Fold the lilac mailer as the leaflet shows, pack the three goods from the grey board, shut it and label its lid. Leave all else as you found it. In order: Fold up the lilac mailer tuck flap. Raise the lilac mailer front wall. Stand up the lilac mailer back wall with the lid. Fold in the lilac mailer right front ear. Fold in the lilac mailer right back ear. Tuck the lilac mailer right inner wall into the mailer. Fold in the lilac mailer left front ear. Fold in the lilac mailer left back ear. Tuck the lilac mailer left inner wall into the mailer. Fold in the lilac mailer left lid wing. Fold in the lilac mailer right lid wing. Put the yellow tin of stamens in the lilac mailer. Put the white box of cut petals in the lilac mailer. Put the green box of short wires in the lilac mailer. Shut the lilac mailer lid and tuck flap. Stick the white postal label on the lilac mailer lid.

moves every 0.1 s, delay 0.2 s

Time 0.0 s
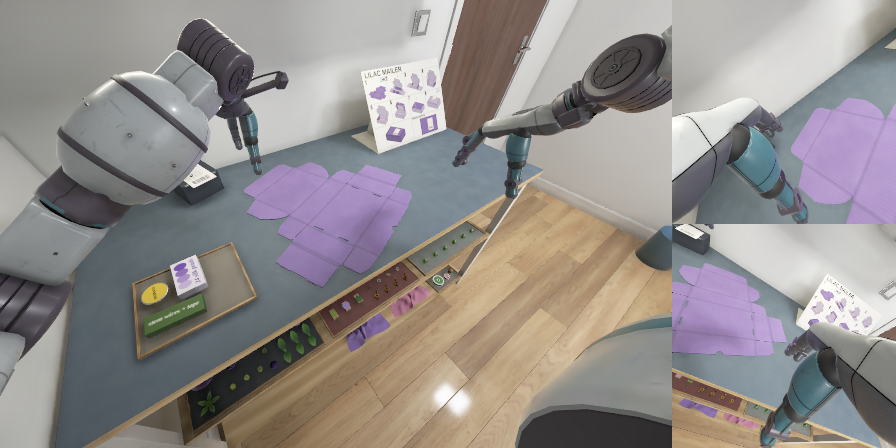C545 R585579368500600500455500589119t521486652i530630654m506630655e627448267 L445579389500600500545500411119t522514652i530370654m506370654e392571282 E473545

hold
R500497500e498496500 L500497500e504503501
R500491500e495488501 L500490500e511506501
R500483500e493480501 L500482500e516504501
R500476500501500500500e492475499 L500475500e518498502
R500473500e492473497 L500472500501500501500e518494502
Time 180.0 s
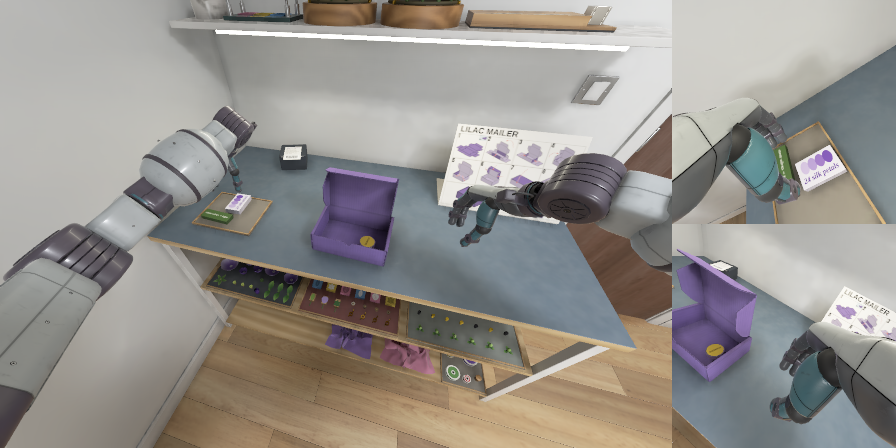C545 R578610354480598501504500600050t521523653i530593655m506593655e667552242 L403626422500600500597500477069t521487653i530397655m506397655e388586310 E500545

L501508505
L502517510
L504527516
L504532519
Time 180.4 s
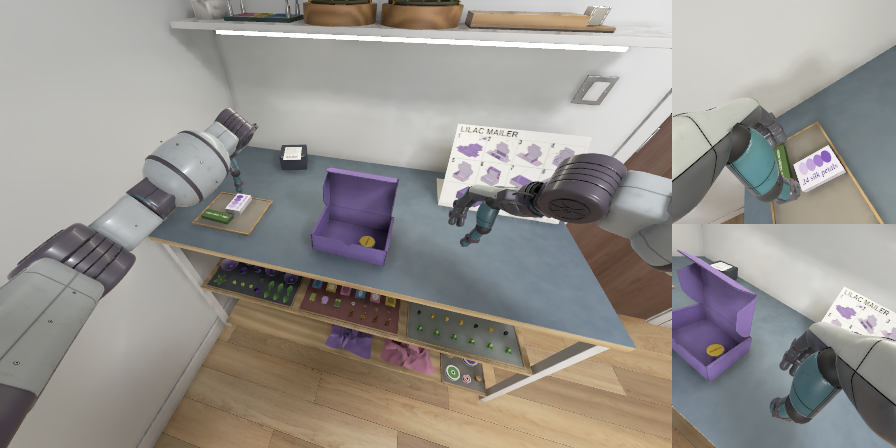C545 R578610354480598501504500600050t521523653i530593655m506593655e667552242 L404629425500600500597500477069t521487653i530397655m506397655e390587311 E500545

L504535516
L503534510e513506503
L501529504
L500522501
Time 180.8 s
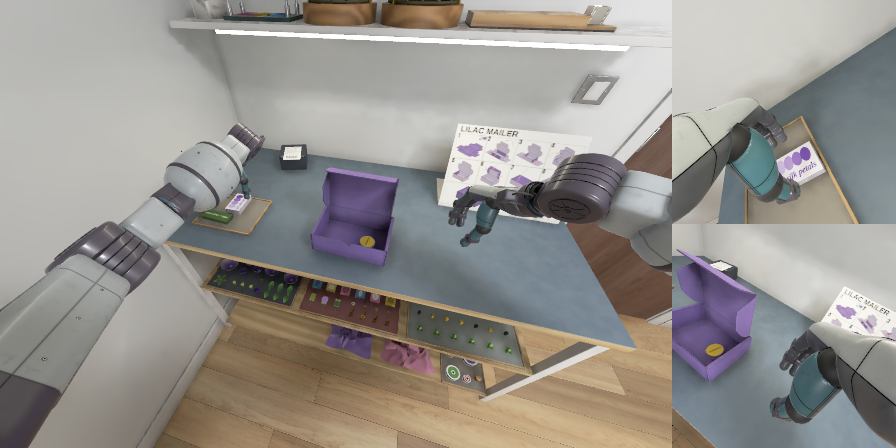C545 R578610354480598500504500600050t521523653i530593655m506593655e667552242 L405644431500600499597500477070t521487653i530397655m506397655e399589314 E500545

L500515500
L500510499
L500505500
hold
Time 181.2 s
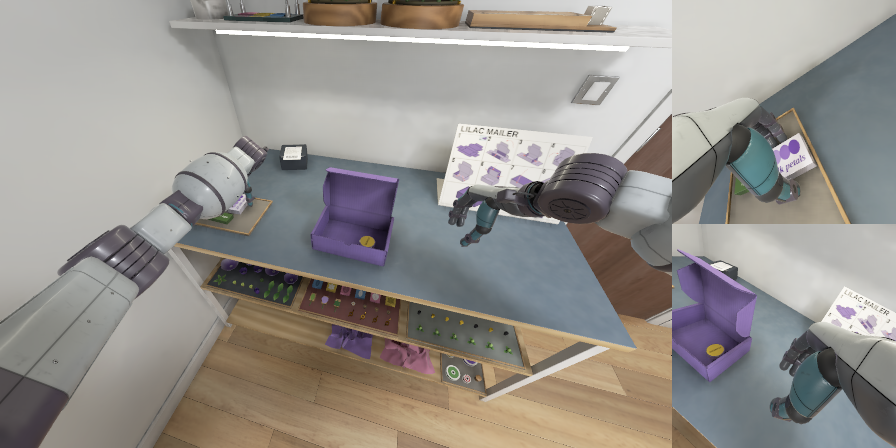C545 R578610354480598501504500600050t521523653i530593655m506593655e667552242 L405651431500600500597500477069t521487653i530397655m506397655e401591314 E500545

L500503500
Lt501498500i500501500m500502500
Lt500495500i500505500m500505500
hold
Lm500505500
Li500505500m500505500
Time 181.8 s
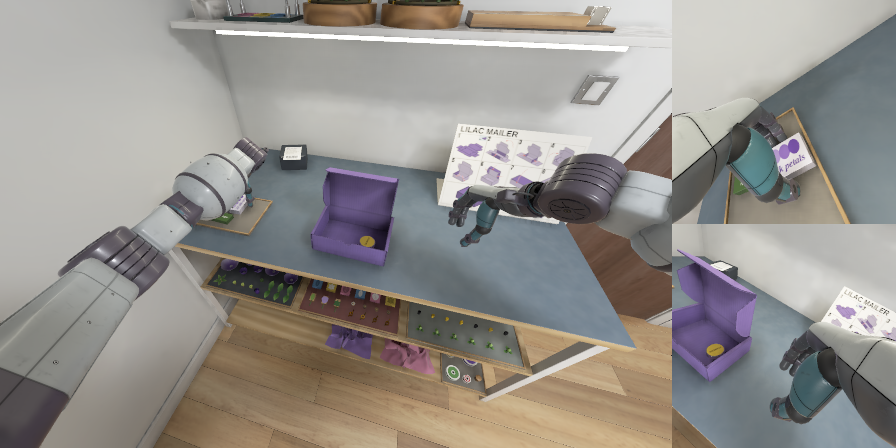C545 R578610354480598501504500600050t521523653i530593655m506593655e667552242 L405651431500600500597500477068t521487653i530399655m506399655e400592314 E500545

Lt501495500
Li500505500
hold
Lt500495500
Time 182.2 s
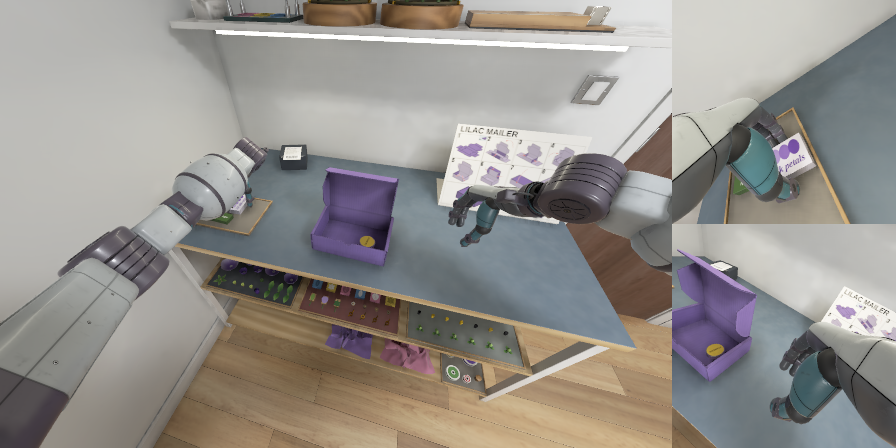C545 R578610354480598501504500600050t521523653i530593655m506593655e667552242 L405651431500600500597500477062t521485653i530401655m506404655e400592314 E500545

Lt500497500i500502500m500501500
Lt501490499i500507499m500503499
Lt501484498i500511499m500505499
Lt501481497i500513498m500507498
Lt501482497i500511498m500509498
hold
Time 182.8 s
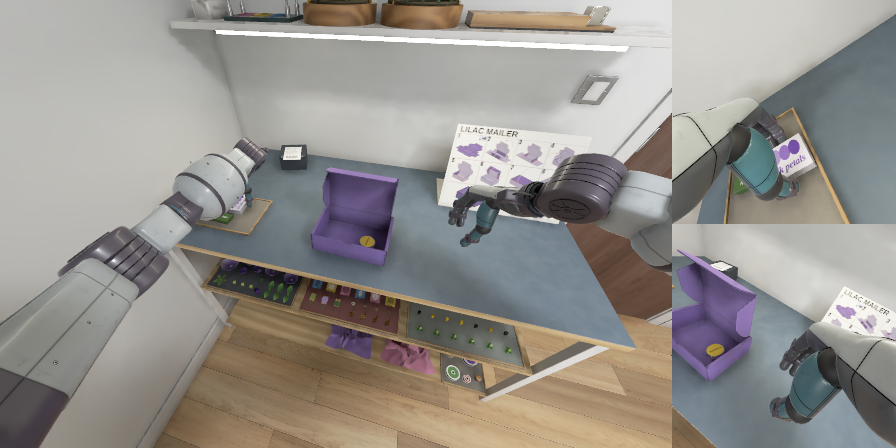C545 R578610354479598501504500600050t521523653i530593655m506593655e667552242 L406651431500600500597500477055t521481653i529406654m506406654e400592314 E500545

Lt501483498
Lm501508499
hold
hold
hold
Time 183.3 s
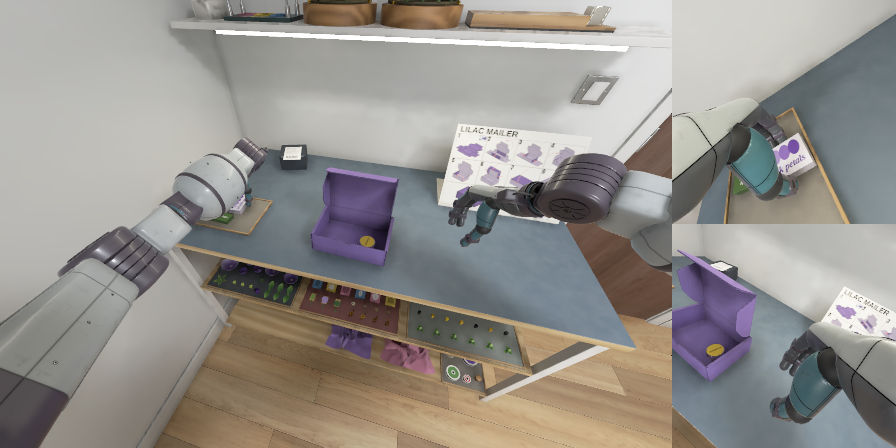C545 R578610354480598501504500600050t521523653i530593655m506593655e667552242 L405651431500600500597500477052t522479653i530407654m506407654e400592314 E500545

L500496500
L500486500
L500470501
L501459499500501500500
L506458493500506500500e483488497
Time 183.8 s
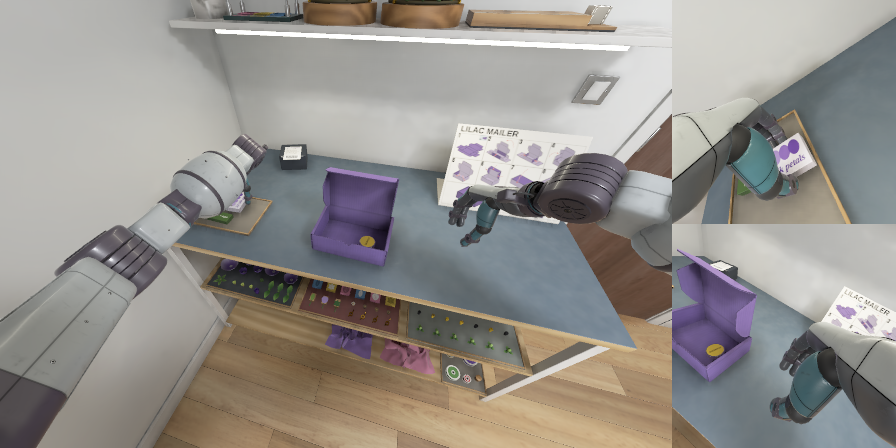C545 R578610354480598500504500600050t521523653i530593655m506593655e667551241 L406645431500600500597500477052t522479653i530407654m506407655e399590314 E500545

L512464488500511500500e477492492
L516477484499515500500e476498487
L519489482499518500500
L520495481499518499500
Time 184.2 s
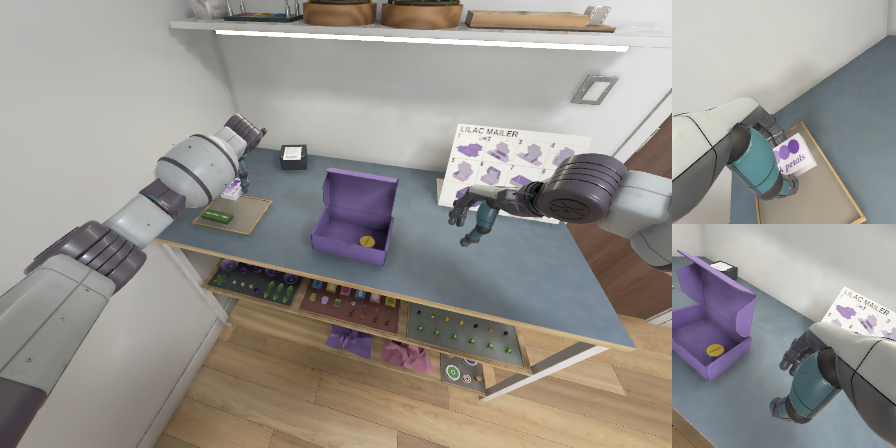C545 R578610354479598501504500600050t521523653i530593655m506593655e667552242 L409630428499600501594501466052t522479653i530407654m506407655e393587312 E500545

L520497481499518499500
L520497481499519499500
L521497480499519499500
L520498480500518499500
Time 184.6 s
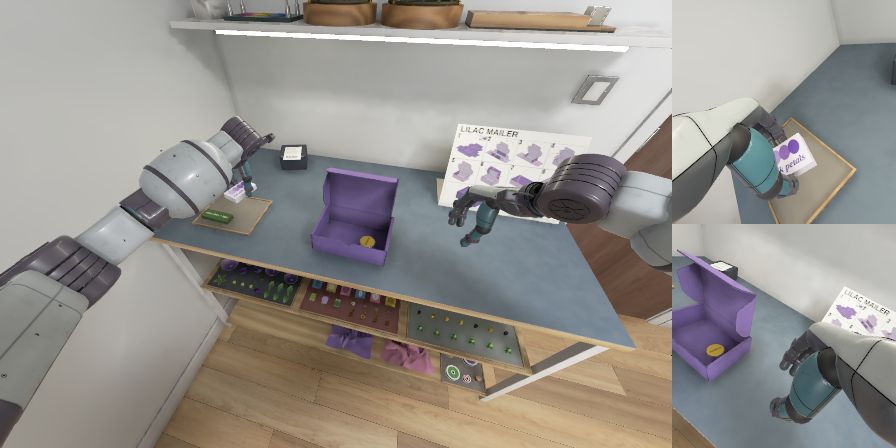C545 R578610354479598501504500600050t521523653i530593655m506593655e667552242 L419627419499600500579501439052t522479653i530407654m506407655e381589304 E500545

L520499481500518499500e482500486
L521500481499519499500e483498487
L520498481499519499500
L520499481499519499500
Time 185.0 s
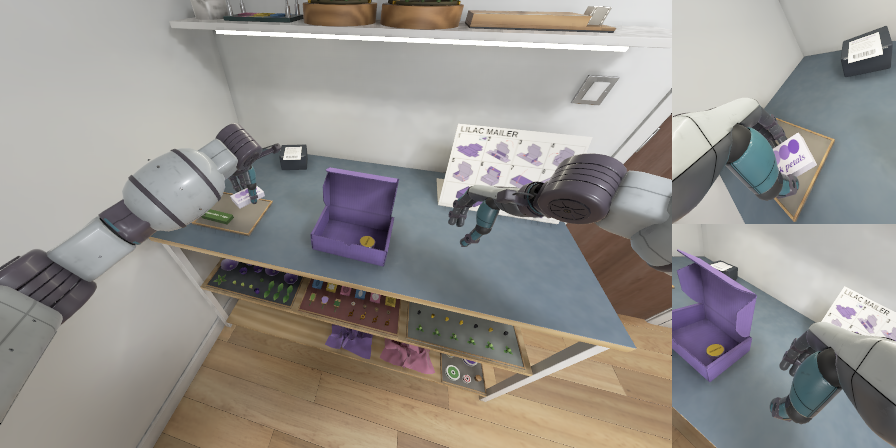C545 R578610354479598501504500600050t521523653i530593655m506593655e667552242 L428626410499600500560501420052t522479653i530407654m506407655e374590298 E500545

L520500481500518499500
L520500481500518499500
L520500481499519499500
L520500481499519500500
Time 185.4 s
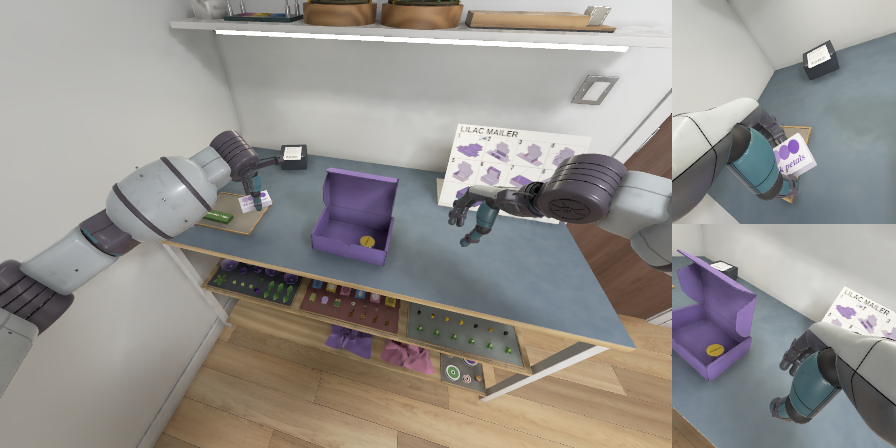C545 R578610354479598501504500600050t521523653i530593655m506593655e667552242 L436626402499600501535501406052t522479653i530407654m506407655e368590292 E500545

L520500481499518499500e489496491
L521501481499518499500e489496491
L520501481500518499500e491497491
L520503481500519499500e492499492
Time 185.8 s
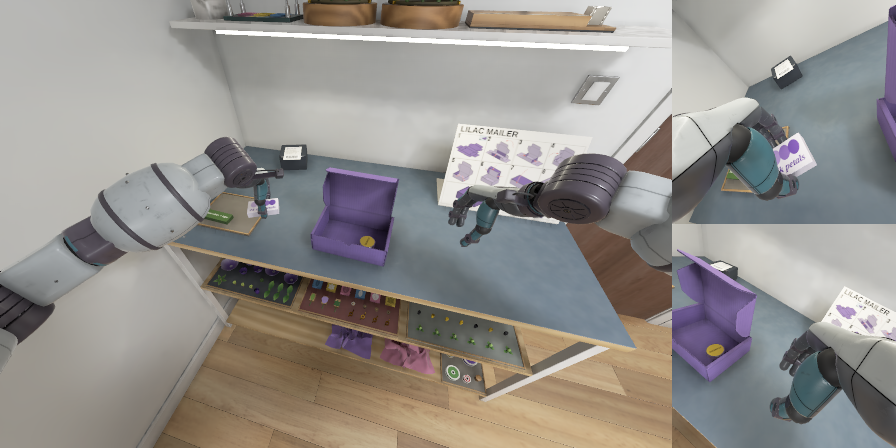C545 R578610354479598501504500600050t521523653i530593655m506593655e667552242 L445625393499600500508500400052t522479653i530407654m506407655e364588288 E500545

L522503481499519499500e494499494
L528504479499518499500e498501497
L535502479500516499500
L542504480499511499500
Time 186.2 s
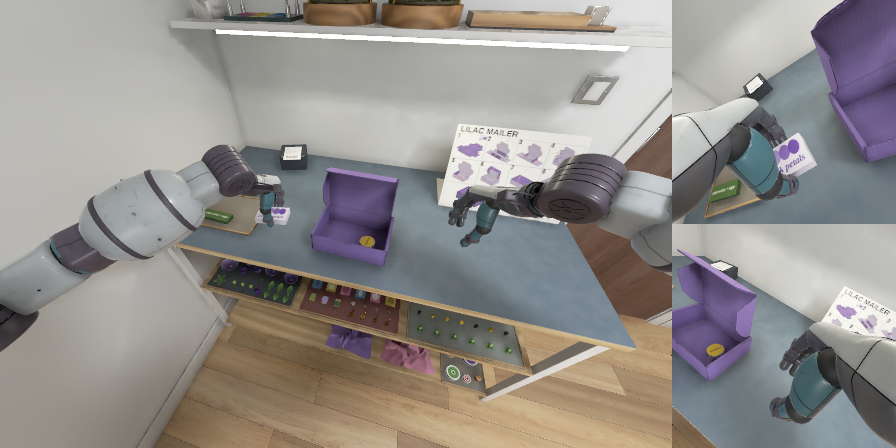C545 R578610354480598501504500600050t521523653i530593655m506593655e668552242 L455626385499600500481500402052t522479653i530407654m506407655e361588286 E500545

L547503482499505500500
L550502484500502500500
L550502485e528512520
L550502485e531511521
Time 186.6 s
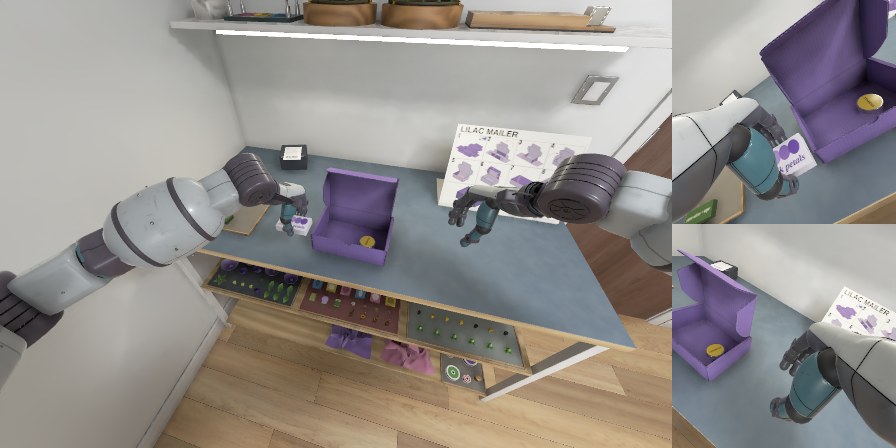C545 R578610354480598501504500600050t521523653i530593655m506593655e667552242 L472628377499600500471500404052t522479653i530407654m506407655e367592289 E500545

L548502485e533511520
L540501488
L529501491t500482497i500509499m500509498
L515500495
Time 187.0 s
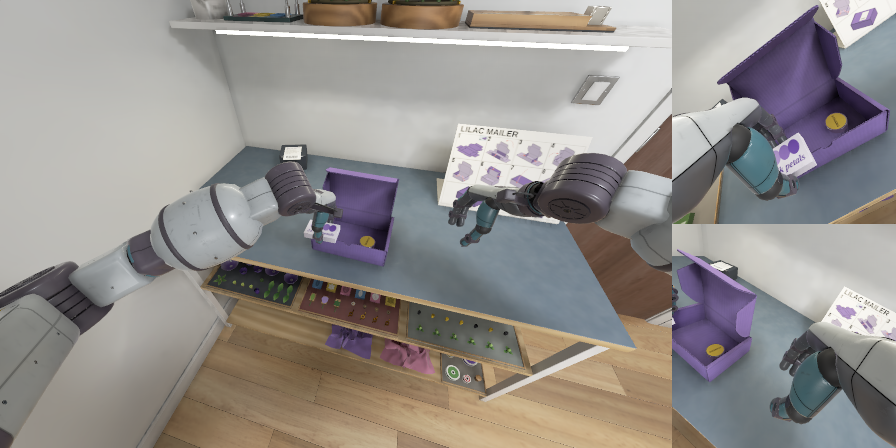C545 R578610354480598501504500600050t521523653i530593655m506593655e667552242 L493628371500600500470500405052t522479653i530407654m506407655e380597298 E500545

hold
hold
hold
L505503509
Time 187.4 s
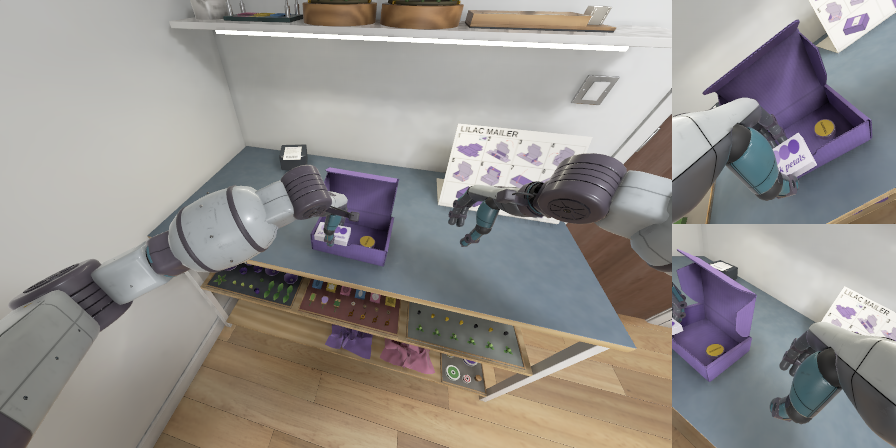C545 R578610354480598501504500600050t521523653i530593655m506593655e667552242 L498628369500600500470500405052t521479653i530407654m506407655e386599301 E500545

L511505519
L517508530
L519513536e525500516
L515525531500500500500e521504510
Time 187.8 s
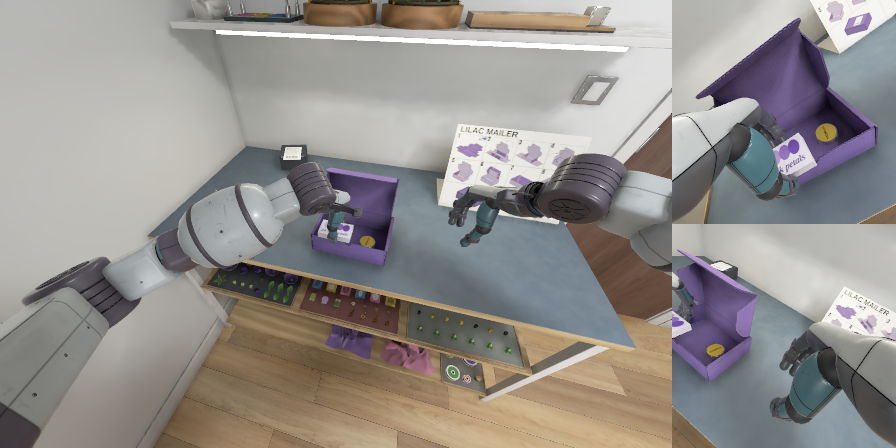C545 R578610354480598501504500600050t521523653i530593655m506593655e667552242 L501630374500600500470500405052t521479653i530407654m506407655e389600303 E500545

L508536521e514511500
L503540510e507515493
L500535503e502514491
L500524500e500510493
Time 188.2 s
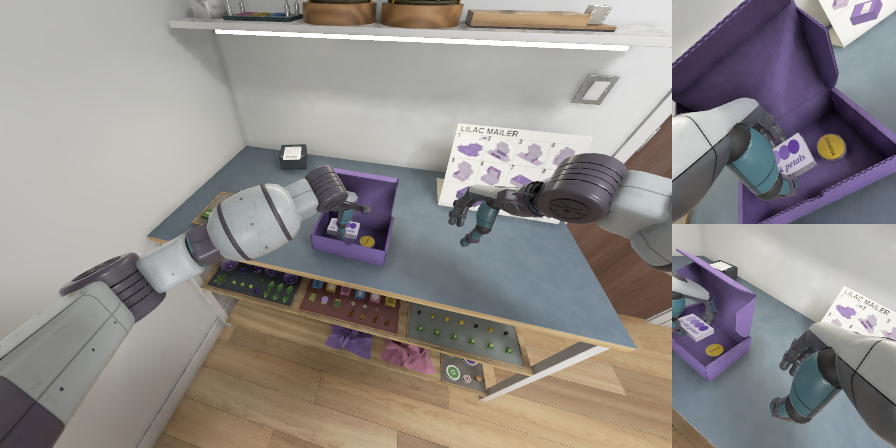C545 R578610354480598501504500600050t521523653i530593655m506593655e667552242 L507644386499600499470499405052t521479653i530407654m506407655e398603306 E500545

L500514500t500487498i500507499m500507498
L500506500t500495500i500502500m500502500
Lt500501500i500499500m500499500
hold
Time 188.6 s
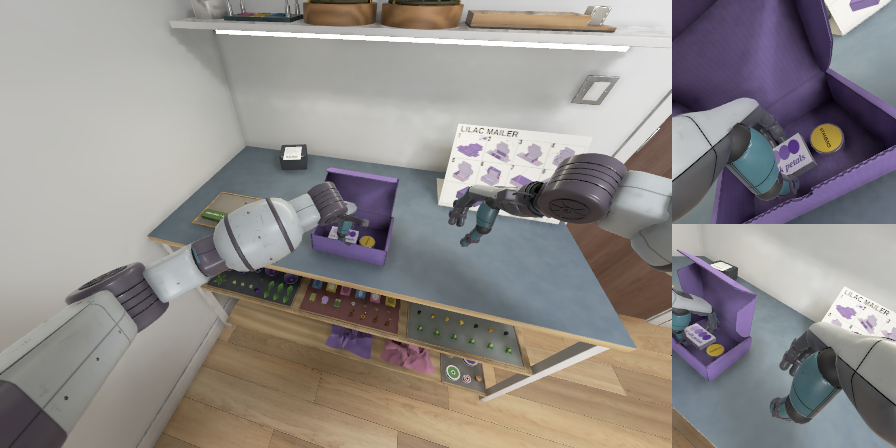C545 R578610354480598501504500600050t521523653i530593655m506593655e667552242 L507651386500600500470500405052t521480653i530407654m506407655e399606304 E500545

Li500499500m500499500
Lt500500499i500499500m500499500
Lt500502500i500497500m500497500
Lt500503500i500496500m500497500
Li500498500
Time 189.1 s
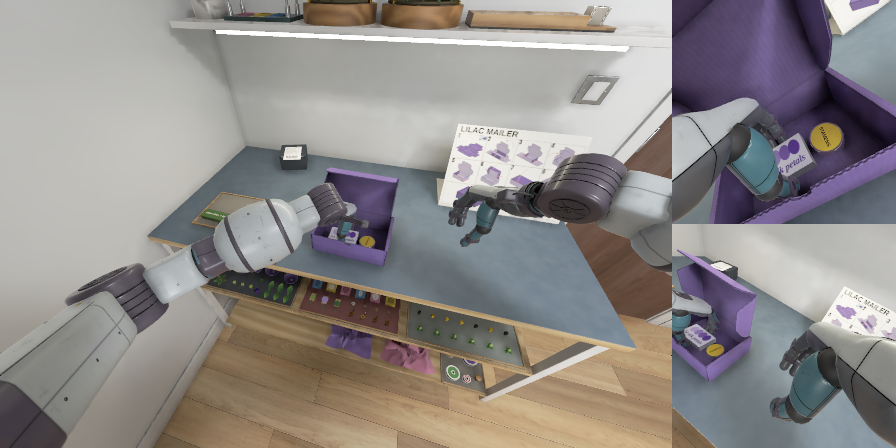C545 R578610354480598501504500600050t521523653i530593655m506593655e667552242 L507651386500600500470500405057t521482653i530405655m506405655e399606304 E500545

Lt500501500m500498500
Lt500499500
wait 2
L500490500t500499500
L500478499
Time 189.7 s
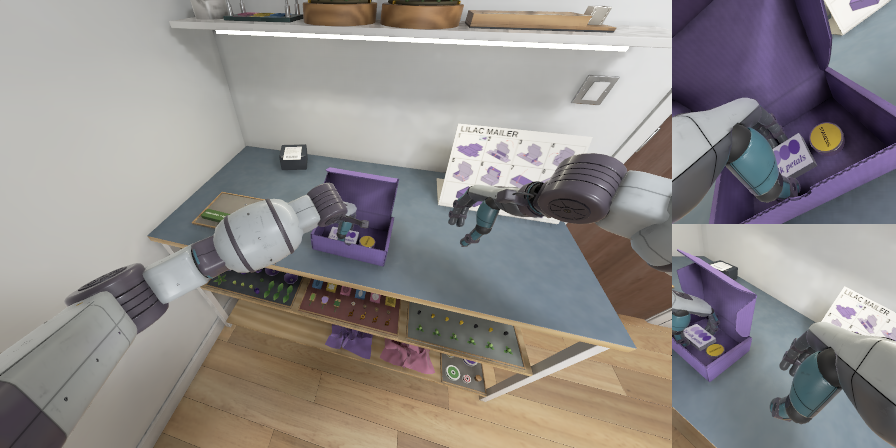C545 R578610354480598501504500600050t521523653i530593655m506593655e667552242 L507651386500600500470500405061t521483653i530402655m506401655e399606304 E500545

L499464498
L498458495e495483509
L493462484e487485503
L485473472e479491494
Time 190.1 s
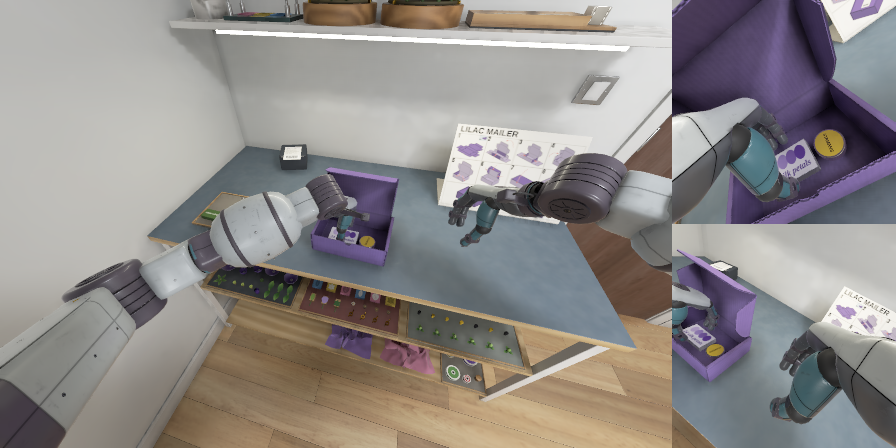C545 R578610354479598501504500600050t521523653i530593655m506593655e667552242 L507640385500600500470500405061t521483653i530402655m506401655e397601306 E500545

L478483466e472496486
L472489467e469496482
L464495483e466494481
L456498502e466490481
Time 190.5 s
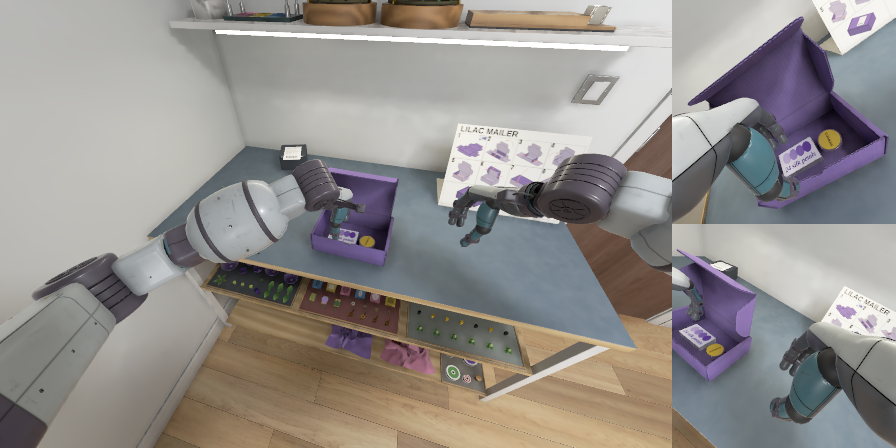C545 R578610354479598501504500600050t521523653i530593655m506593655e667552242 L501630375500600501470501405061t521483653i530402655m506401655e389599303 E500545

L453499512e468488481
L453499514e470486482
L454500514e471487482
L453498514e473487482
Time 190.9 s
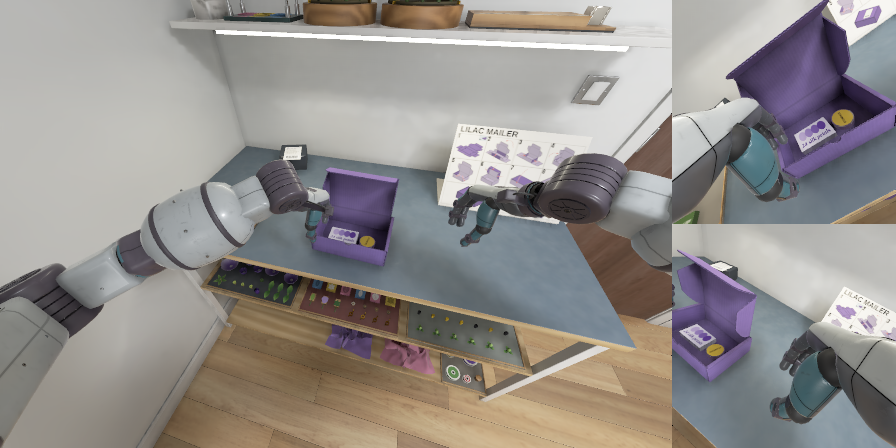C545 R578610354479598501504500600050t521523653i530593655m506593655e667552242 L481628374500600500470500405061t521483653i530402655m506401655e372594293 E500545

L453497514e475487482
L455498514t500498500i500502500m500502500e478487482
L460497515i500501500e483488486
L465496516t500493499i500504499m500503499e487489491
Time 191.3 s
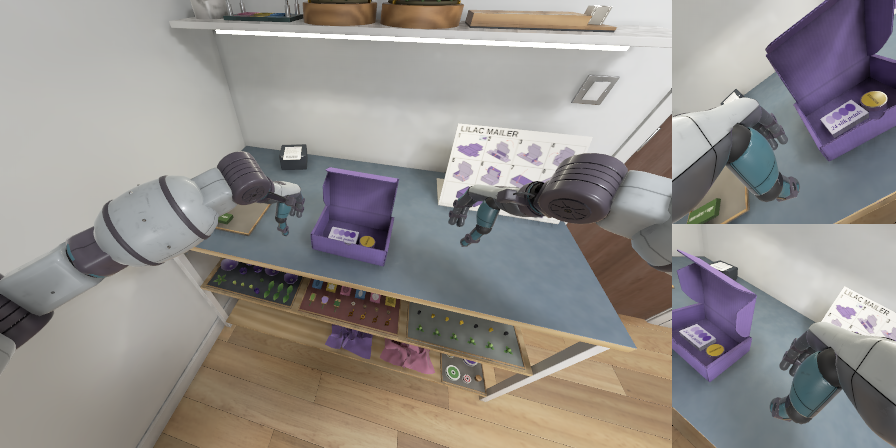C545 R578610354479598501504500600050t521523653i530593655m506593655e667552242 L463627379500600500470500405061t521483653i530402655m506401655e363589287 E500545

L467496517t500498500i500502500m500503500
L466495518t500496500i500505500m500505500
L460495520t500497500m500505500
L454497521t500496500i500504500
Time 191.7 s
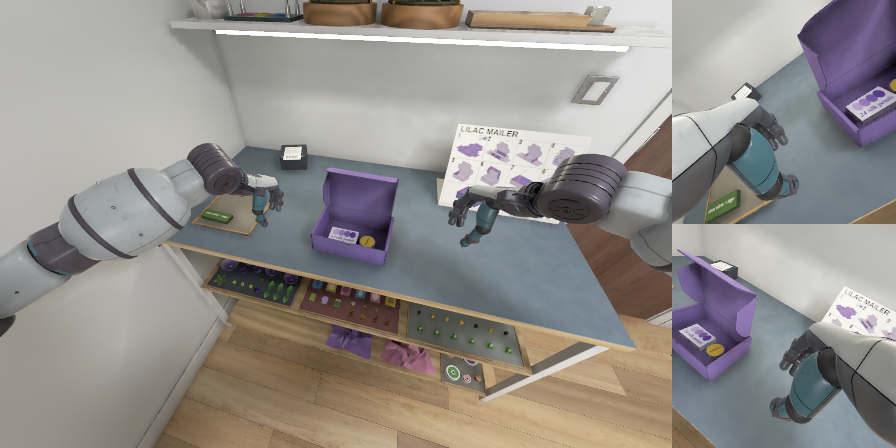C545 R578610354479598500504500600050t521523653i530593655m506593655e667552242 L447626386500600500470500405053t522478653i530405654m506404654e357585282 E500545

L450497522t500498500i500501500m500501500
L449498522t500493499i500505499m500503499e490488493
L450499521500501500500t500499500i500501500m500501500
L449498521t500496500i500502500m500502500
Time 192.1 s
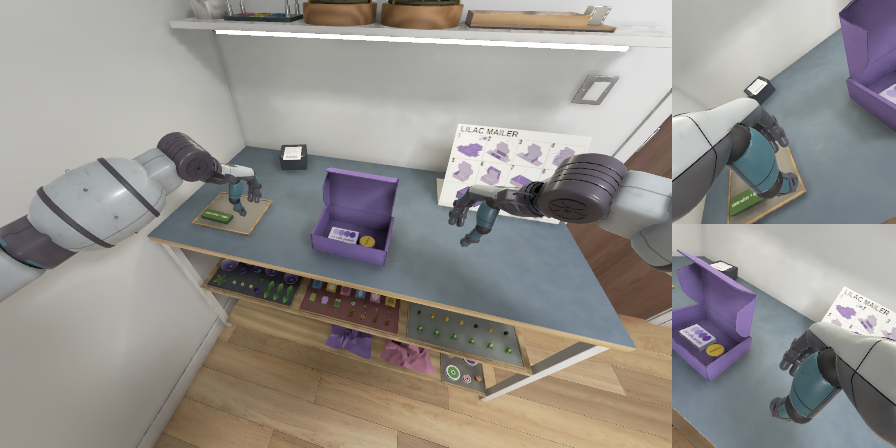C545 R578610354480598501504500600050t521523653i530593655m506593655e667552242 L428624396500600500470500405046t522475653i530409654m506409654e353581279 E500545

L450500521t500502501i500498501m500499501
L450501521
L450503521m500499500
L452504521e502495505
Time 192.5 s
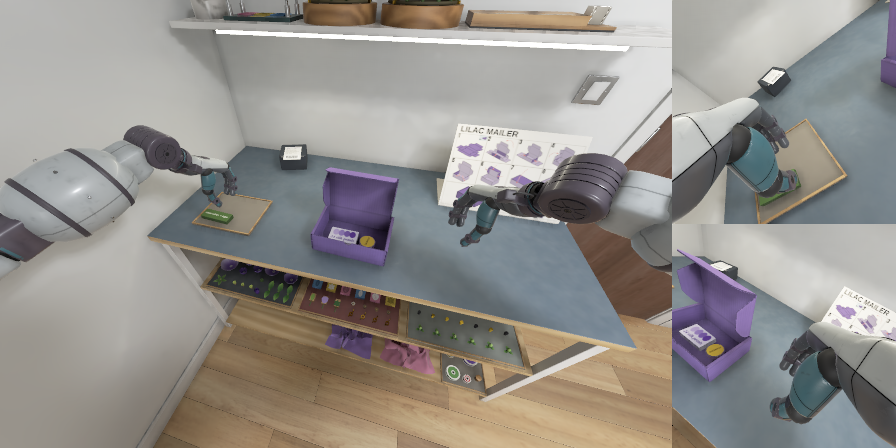C545 R578610354480598501504500600050t521523653i530593655m506593655e667552242 L403623406500600499469499405042t522473653i530410655m506410655e350577278 E500545

L461504518t500501500
L472503513
L486503506
hold
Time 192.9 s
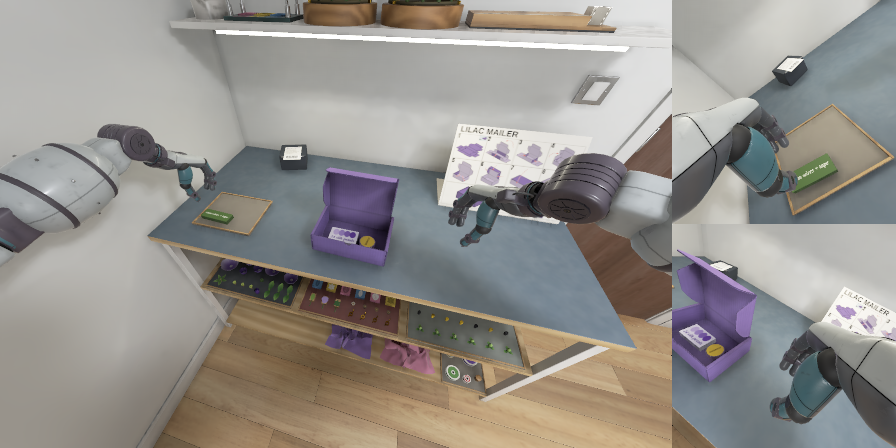C545 R578610354480598501504500600050t521523653i530593655m506593655e667552242 L385625415500600499469499405044t522474653i530410655m506409654e352576281 E500545

hold
hold
L504507498
L510516497
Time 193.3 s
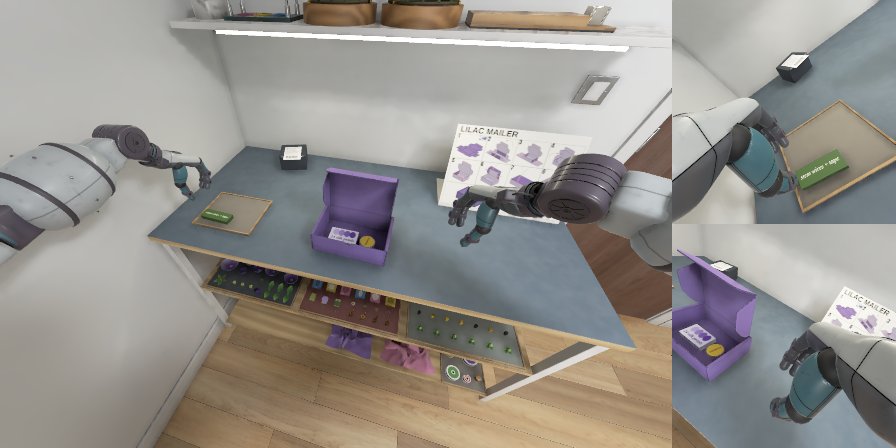C545 R578610354480598501504500600050t521523653i530593655m506593655e667552242 L382626416500600500469500405044t522474653i530410655m506409654e352576281 E500545

L516527495
L519532495
L515536495
L509534497
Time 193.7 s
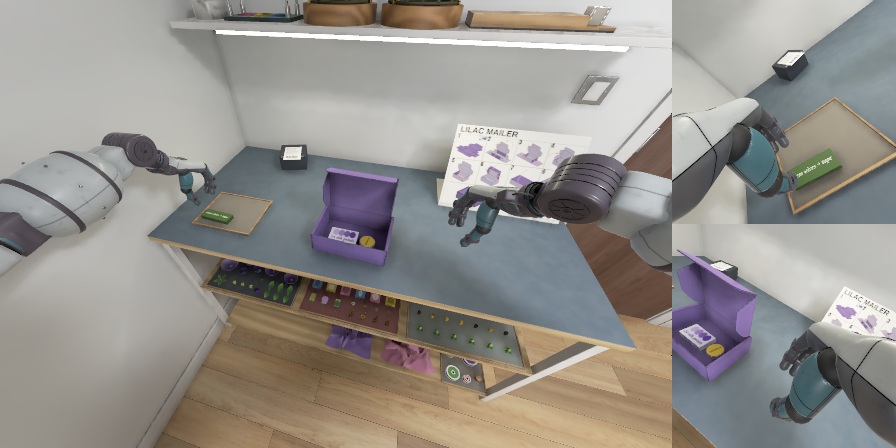C545 R578610354480598501504500600050t521523653i530593655m506593655e667552242 L386632414500600500469500405044t522474653i530410655m506409654e352579280 E500545

L504530498e503508499
L501523500
L500515500
L500510499
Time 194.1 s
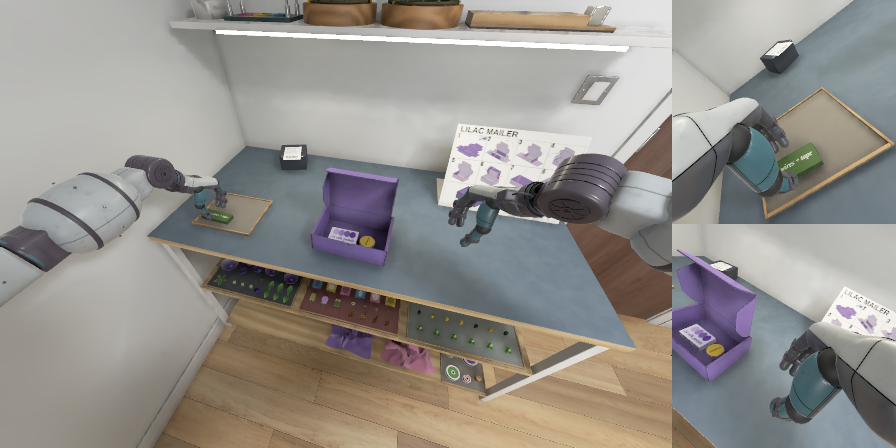C545 R578610354480598501504500600050t521523653i530593655m506593655e667552242 L391646413500600499469499405044t522474653i530410655m506409654e354584279 E500545

L500504500
hold
Lt500498500i500502500m500502500
Lt500494500i500505500m500505500
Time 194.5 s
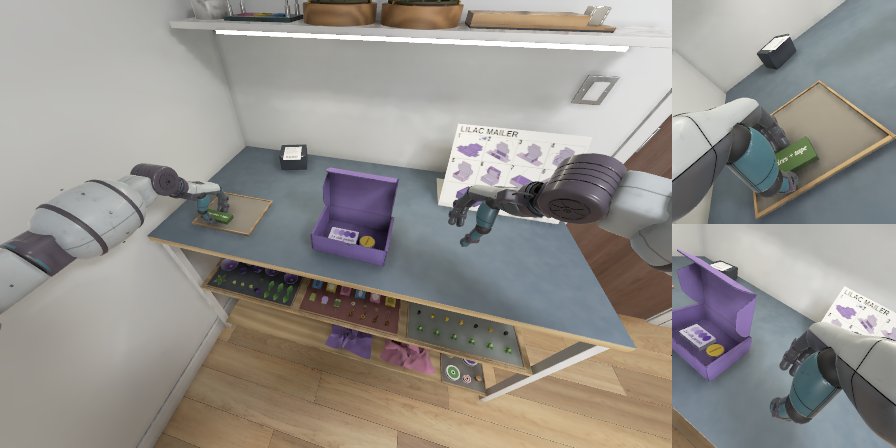C545 R578610354480598501504500600050t521523653i530593655m506593655e667552242 L391651413500600500469500405044t521474653i530410655m506409654e355586279 E500545

hold
Lt500495500i500506500m500505500
Lt500497499i500502499m500501499
Lt501490498i500506499m500503499
Lt501484496i500510497m500504498
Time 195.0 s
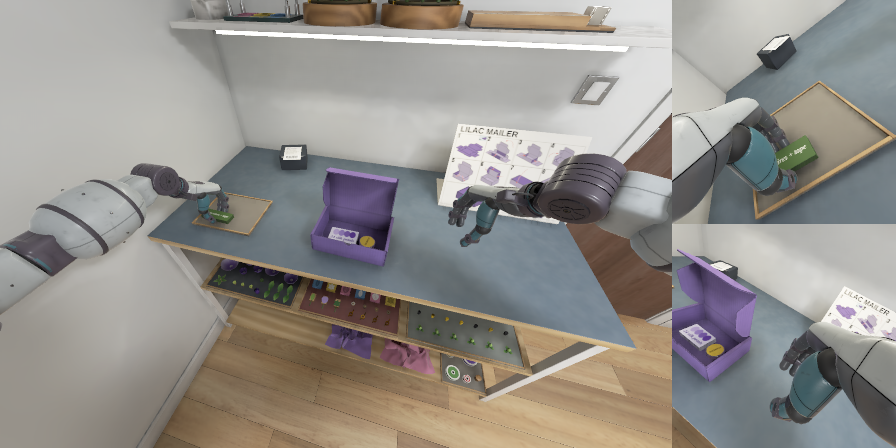C545 R578610354480598501504500600050t521523653i530593655m506593655e667552242 L391651413500600500469500405037t521471654i530414655m506414655e355586279 E500545

Lt501482496i500511498m500505499
Lt501483496i500512497m500507498
hold
hold
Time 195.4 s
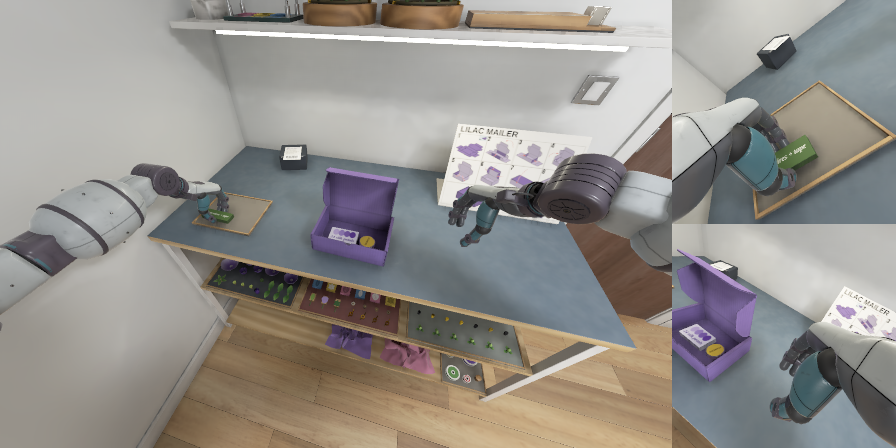C545 R578610354480598501504500600050t521523653i530593655m506593655e667552242 L391651413500600500469500405035t522469653i530414655m506414654e355586279 E500545

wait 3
L500493500
L500484500
L500468500
L502458499
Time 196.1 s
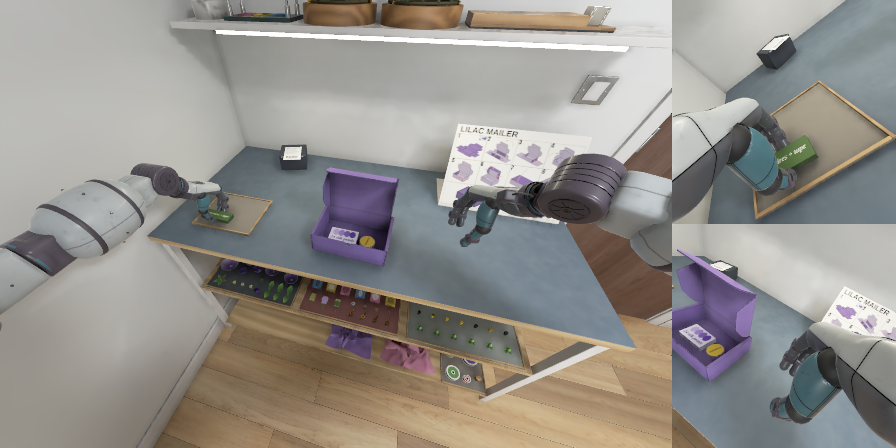C545 R578610354480598500504500600050t521523653i530593655m506593655e667552242 L391650413500600500469500405034t522469653i530415654m505414654e355585279 E500545

L512456494
L525463488
L537476483e494492497
L545487480e497496498
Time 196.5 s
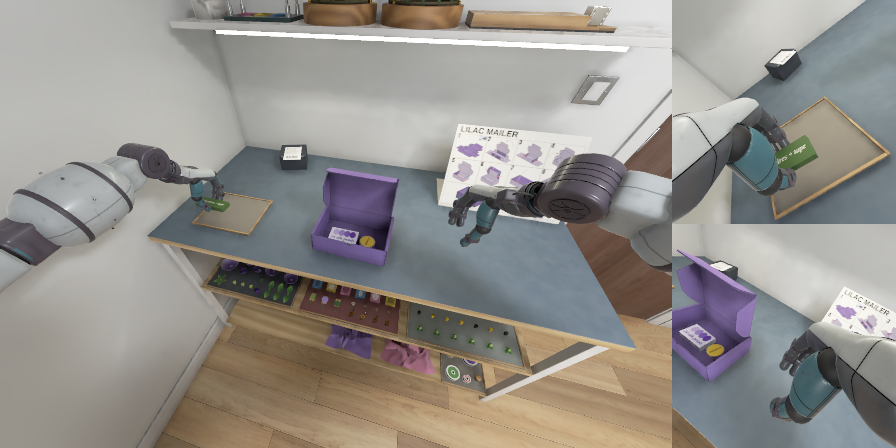C545 R578610354480598501504500600050t521523653i530593655m506593655e667552242 L395632411500600500469500405034t522469653i530415654m505414654e351579278 E500545

L549494479
L549494480
L550497480
L550498480
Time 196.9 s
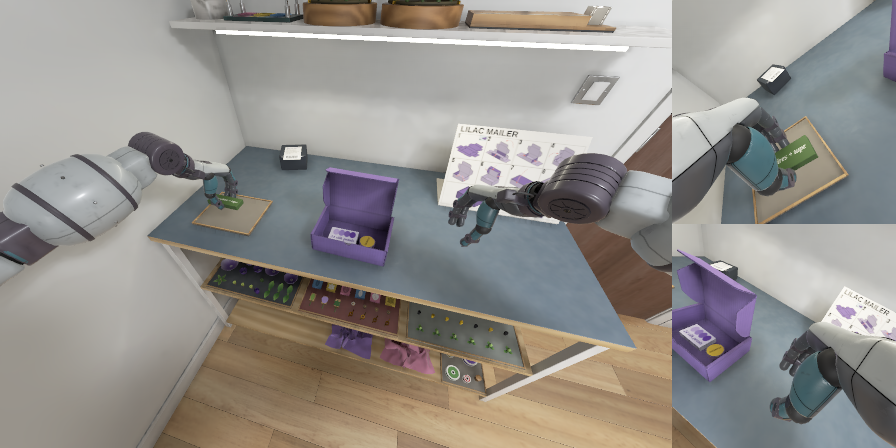C545 R578610354480598501504500600050t521523653i530593655m506593655e667552242 L414627402499600500469500405034t522469653i530415654m505414654e351579278 E500545

L550499480e508507508
L549500479500499500500e509507509
L549501477e511509509
L548502475
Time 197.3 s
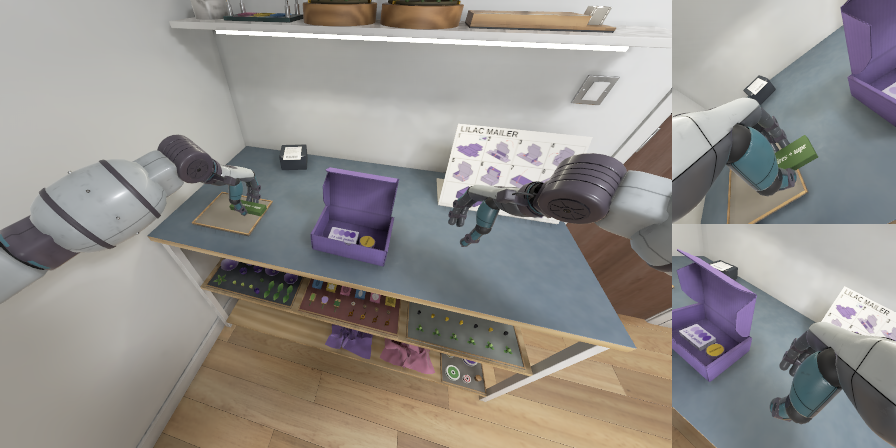C545 R578610354480598500504500600050t521523653i530593655m506593655e667552242 L433626395500600500469500405034t522469653i530415654m505414654e354582280 E500545

L548504476
L548505478
L550503481
L551502483e525512520
